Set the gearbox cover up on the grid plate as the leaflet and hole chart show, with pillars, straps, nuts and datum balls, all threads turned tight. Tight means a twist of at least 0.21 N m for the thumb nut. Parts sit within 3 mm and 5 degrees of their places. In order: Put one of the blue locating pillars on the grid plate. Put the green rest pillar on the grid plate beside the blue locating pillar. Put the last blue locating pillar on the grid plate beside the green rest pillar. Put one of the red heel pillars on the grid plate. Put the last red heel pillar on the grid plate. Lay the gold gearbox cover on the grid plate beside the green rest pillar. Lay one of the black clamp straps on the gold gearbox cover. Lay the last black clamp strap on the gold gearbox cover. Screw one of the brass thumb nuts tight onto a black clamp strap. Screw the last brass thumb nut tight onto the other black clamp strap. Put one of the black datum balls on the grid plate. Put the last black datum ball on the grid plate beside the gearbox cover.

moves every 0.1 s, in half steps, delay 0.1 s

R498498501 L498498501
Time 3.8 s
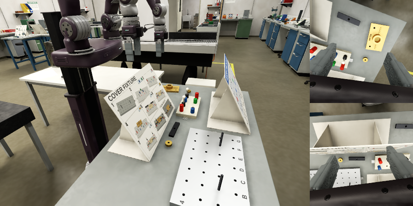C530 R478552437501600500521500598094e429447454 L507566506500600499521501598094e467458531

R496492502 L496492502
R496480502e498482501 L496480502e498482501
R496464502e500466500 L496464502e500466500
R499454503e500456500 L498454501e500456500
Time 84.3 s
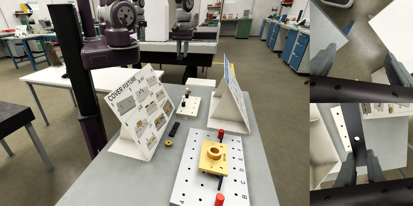C530 R536560466500600502407499538024e498448445 L475554567500600500465500594094e453438539

R542494394
R540496394
R540496394498498498500
R538496394
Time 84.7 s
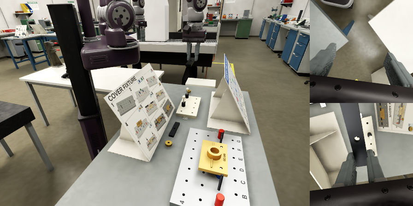C530 R545560445500600501407499537024e502448435 L475554567500600500465500594094e453438539

R538496394
R538496394
R540494394496498500500
R538494392
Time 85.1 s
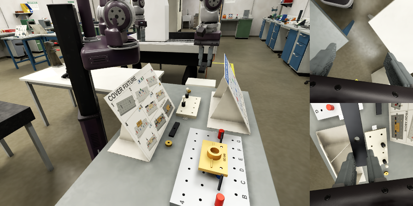C530 R554559422500600502407500536024e506450425 L475554567500600500465500594094e453438539

R538498394
R538504394498500500500
R535522403498498500500
R529554419
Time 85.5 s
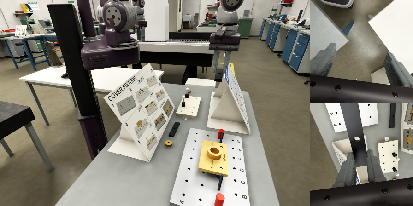C530 R562560400500600501406499535024e513454414 L475554567500600500465500594094e453438539

R523582438
R515596457
R509604473498498498500
R506608483
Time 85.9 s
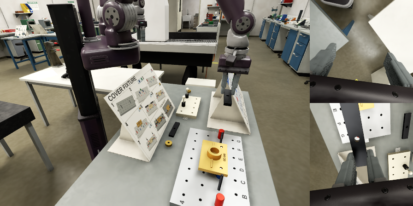C530 R567578388499600501406499534024e523467405 L475554567500600500465500594094e453438539

R501606488
R499604492
R498590496
R498570498
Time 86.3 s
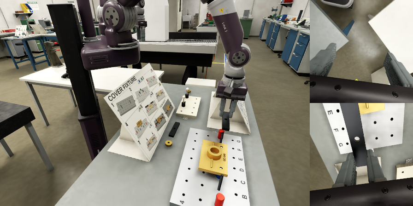C530 R568601386500600501406499533024e530484400 L475554567500600500465500594094e453437539

R498542498
R498516500
hold
R498496502
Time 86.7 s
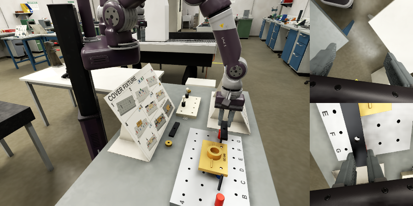C530 R568609386500600501406500533024e533493399 L475554567500600500465500594094e453437539

hold
hold
hold
R498496502
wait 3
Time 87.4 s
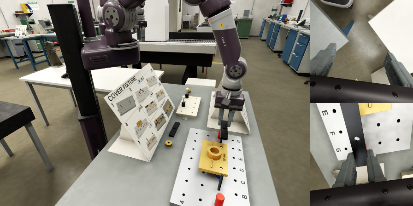C530 R568609386500600501406500533024e533493399 L475554567500600500465500594094e453438539

R498498502
R496502502
R496504502
R496506502
R496506502
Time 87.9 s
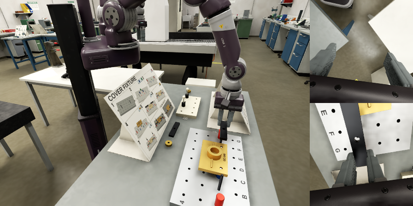C530 R568610386500600501406500533024e533493399 L475554567500600500465500594094e453438539

R496506502
R498506500
R498508500
R498508500
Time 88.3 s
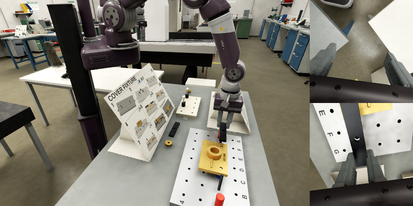C530 R567612386500600500406500533024e533495399 L475554567500600500465500594094e453437539

R498506500
R498506502
R498508502
R498508502
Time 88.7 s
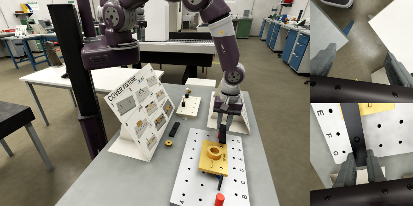C530 R567615386500600501406500533024e534497399 L475554567500600500465500594094e453438539

R498506500
R498506500
R498506502
R498506502
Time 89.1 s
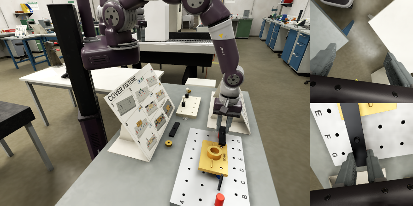C530 R567617386500600501406500533024e534499399 L475554567500600500465500594094e453438539

R498506502
R498504502
hold
R498498502
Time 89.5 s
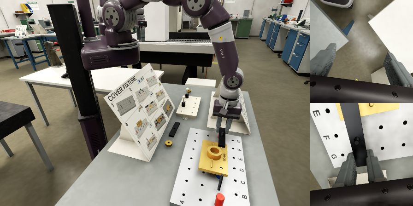C530 R567619386500600500406500533024e534501399 L475554567500600500465500594094e453438539

hold
hold
R498500502500500500518
hold
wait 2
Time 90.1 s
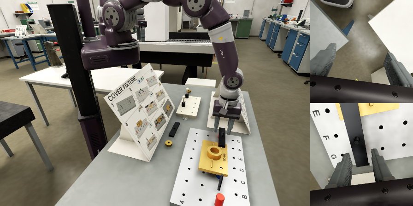C530 R567619386500600500406500533042e535501399 L475554567500600500465500594094e453438539

R496484500
R496462500
R483448508
R459448522500502500500
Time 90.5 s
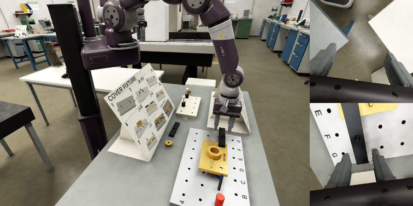C530 R567616386500600500406500533042e534498399 L475554567500600500465500594094e453437539

R436466535
R421496546502504502500
R414518549
R412524549502502500500
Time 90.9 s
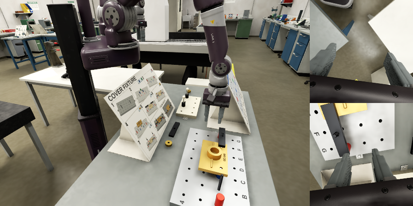C530 R556609393500600500406500535042e530488402 L475554567500600500465500594094e453438539

R412522549500502500500
R412522547500504500500e484510520
R416522547e486514521 Le502500500
R419522545502502500500e494516517 Le502500502
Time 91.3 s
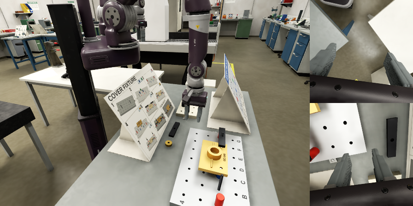C530 R537615403500600500407500537042e527488406 L475554567500600500465500594094e453438539

R431518539502502500500
R447514528500502502500
R468506517
R485502506
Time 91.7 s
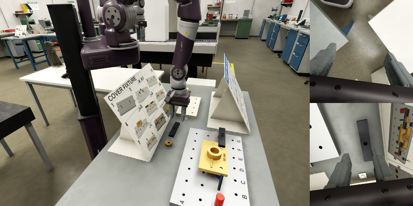C530 R523619411500600500408500539042e526492410 L475554567500600500465500594094e453438539

hold
hold
hold
hold
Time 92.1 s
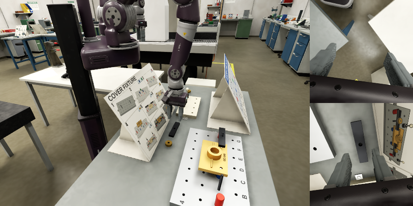C530 R521619412500600500408500539042e525492410 L475554567500600500465500594094e453438539

R498518498500502500490
R498540496
R497554494
R497558494500500498500
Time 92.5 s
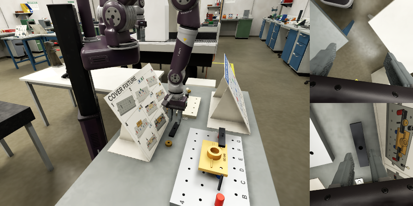C530 R521625411499600500408499540032e526497409 L475554567500600500465500594094e453438539

R498546496
R498530498
R498514500
hold
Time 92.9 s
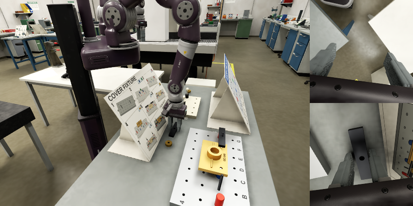C530 R521634410500600500408500540032e527507408 L475554567500600500465500594094e453438539

hold
hold
R498498500500500500468
hold
hold
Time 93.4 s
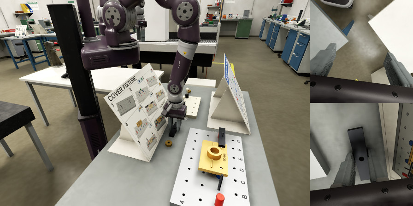C530 R521634410500600500408500540023e527508408 L475554567500600500465500594094e453438539

hold
R498494500
R500474498
R501448490
R509434469
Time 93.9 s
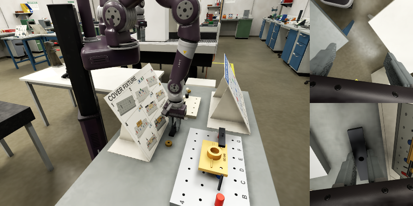C530 R521633410500600500408500540024e527506408 L475554567500600500465500594094e453438539

R516434443502498500500
R525446420
R526462406500498502500
R531470401498498502500e471478449
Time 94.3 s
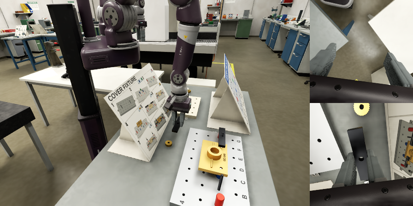C530 R525619400501600501408500539024e523492399 L475554567500600500465500594094e453438539

R533470401498498500500e466484458 Le502500500
R535468401500498500500e466488462
R533466401 Le504498502
R529468401498496500500
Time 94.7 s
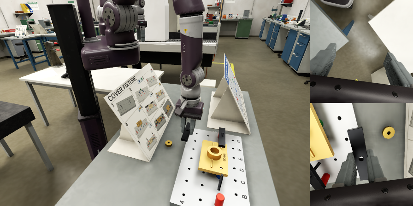C530 R532613379500600501407499538024e517488389 L475554567500600500465500594094e453438539

R531466399
R529468401
R531468401498498500500
R531470403
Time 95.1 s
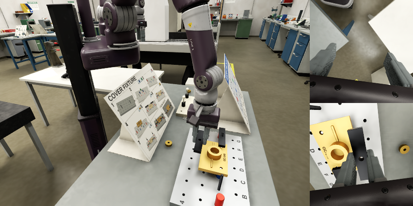C530 R539607358500600501407499536024e514488380 L475554567500600500465500594094e453437539

R531474403498498500500
R528492409
R525512418498498498500
R516528447
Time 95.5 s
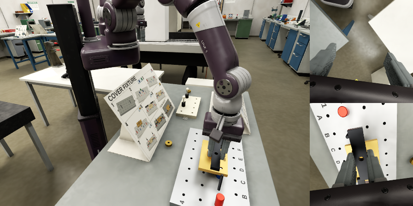C530 R545603337499600501406499534024e514494372 L475554567500600500465500594094e453437539

R507534477
R500524496498500500500
R498506502
hold
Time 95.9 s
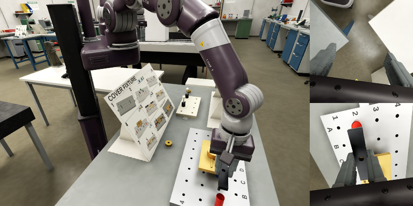C530 R548609330500600501406500534024e515504368 L475554566500600500465500594094e453438539

hold
hold
R500500502
R500502504
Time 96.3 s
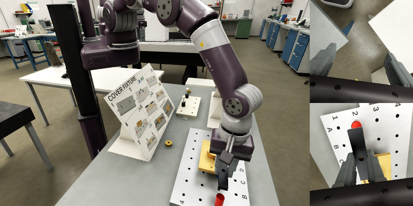C530 R548609330500600500406500534024e515504368 L475554567500600500465500594094e453437539

R498504504
R498506502
R498506502
R498506502
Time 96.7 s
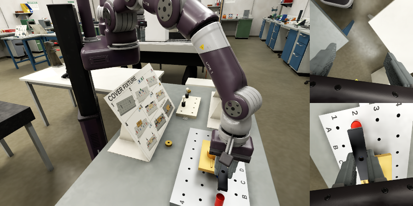C530 R548611330500600500406500534024e515506368 L475554567500600500465500594094e453437539

R498508502
R498508502
R500506502
R498506502
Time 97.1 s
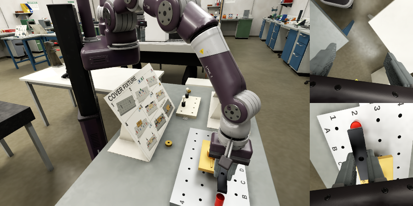C530 R548613330500600500406500534024e515508368 L475554566500600500465500594094e453437539

R498506502
R498506500
R498506500
R498508502
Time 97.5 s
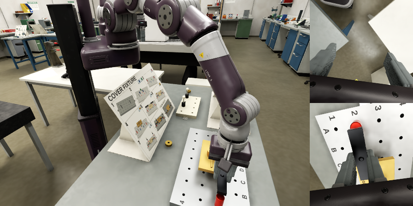C530 R548615330500600500406500534024e515510368 L475554567500600500465500594094e453437539

R498508502
R498506502
R498506502
R498506502
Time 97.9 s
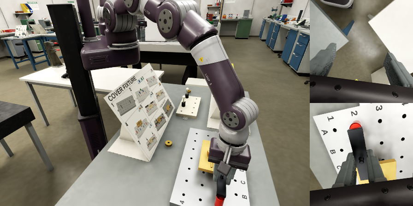C530 R548618330500600500406500534024e515512368 L475554567500600500465500594094e453437539

hold
R498500502
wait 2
R498496502
hold
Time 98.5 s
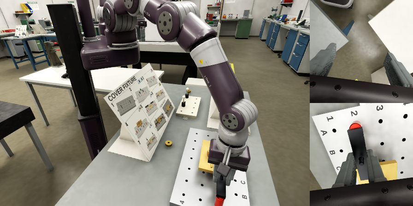C530 R548619330500600500406500534024e515513368 L475554567500600500465500594094e453437539

hold
hold
R498498502500500500518
hold
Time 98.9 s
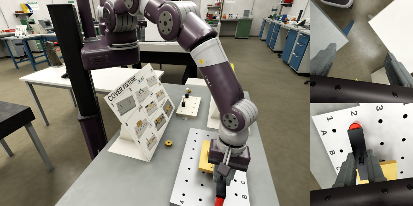C530 R548619330500600500406500534024e515513368 L475554566500600500465500594094e453437539

hold
R500498500
R500488502
R498462504
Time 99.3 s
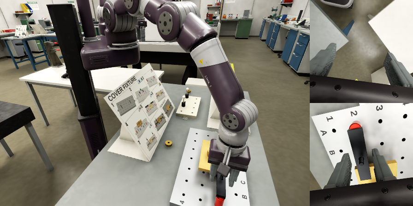C530 R548619330500600500406500534042e516513368 L475554567500600500465500594094e453437539

R497434510
R497412526500498500500
R495410550500496500500
R493430580
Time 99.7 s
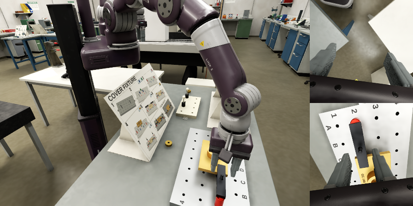C530 R548607332500600500406500533042e515500370 L475554566500600500465500594094e453438539

R493460602502496500500
R494486612502494502500
R493498614502494502500
R491504616
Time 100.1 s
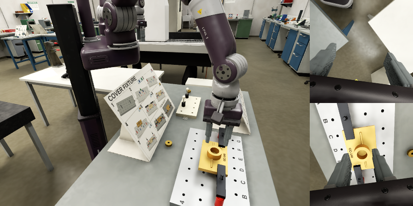C530 R547597351500600499405501530042e516484380 L475554567500600500465500594094e453437539

R491506616502496500500
R491506618502494500500
R491504616
R491504616502496500500
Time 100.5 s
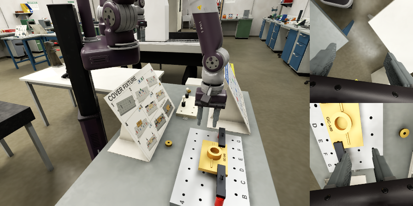C530 R545599375500600499404500527042e519479393 L475554567500600500465500594094e453437539

R491504616502494500500
R491506616
R492506614504496500500
R492506614504496500500
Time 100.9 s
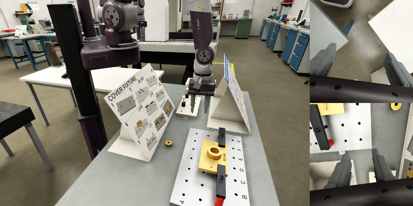C530 R544600400500600499403500524042e522477407 L475554567500600500465500594094e453437539

R492504614502494498500
R491504616
R492506614502496500500
R494506614502494500500
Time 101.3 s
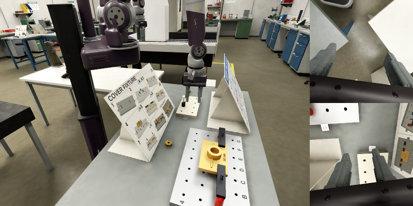C530 R543601424500600499402501521042e524476424 L475554567500600500465500594094e453437539

R494506614
R495506614502496500500
R499506615502496500500
R502508613502494500500
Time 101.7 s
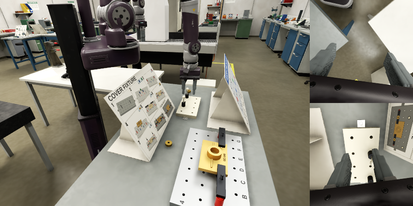C530 R542603448500600499402500518042e524478443 L475554567500600500465500594094e453437539

R506510613
R512510614504496500500
R518512613504494500500
R524516609
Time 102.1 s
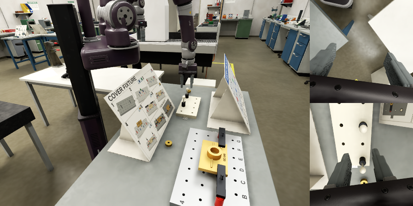C530 R543605472500600499401500515042e521483459 L475554567500600500465500594094e453437539

R530518608502496500500
R537518605502496498500
R541524601502494498500
R540534595
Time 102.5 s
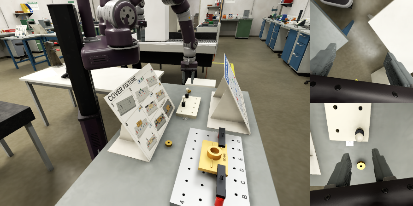C530 R549609495500600499401500511042e521492471 L475554567500600500465500594094e453437539

R534542578502496500500
R523544551
R511538525502498498500
R503520508
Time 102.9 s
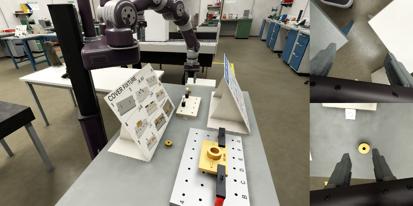C530 R556617512499600499400499508042e522509478 L475554567500600500465500594094e453437539

hold
hold
hold
hold
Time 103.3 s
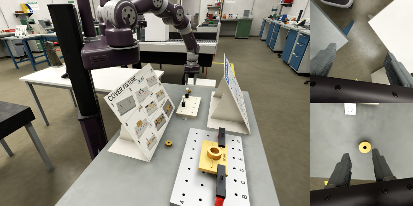C530 R557620513500600500400500508042e522512479 L475554567500600500465500594094e453437539

hold
R500500496
hold
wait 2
R494516499500500500506
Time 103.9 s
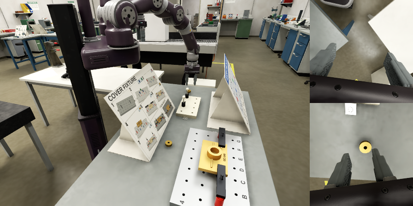C530 R557620513500600500400500508042e523513478 L475554567500600500465500594094e453437539

R490538501
R488552501
R490554501502500498500
R492546497
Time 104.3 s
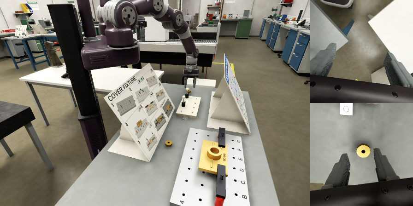C530 R555627514499600499400500508048e522519479 L475554567500600500465500594094e453437539

R496530498
R498514498
hold
hold
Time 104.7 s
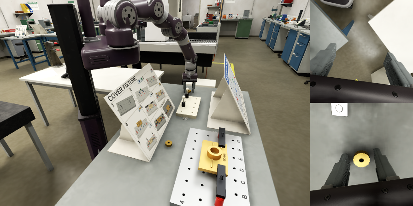C530 R555634513500600500400500508048e521527479 L475554567500600500465500594094e453437539

hold
R500498498500500500460
R500498498500500500460
R498498498500500500460
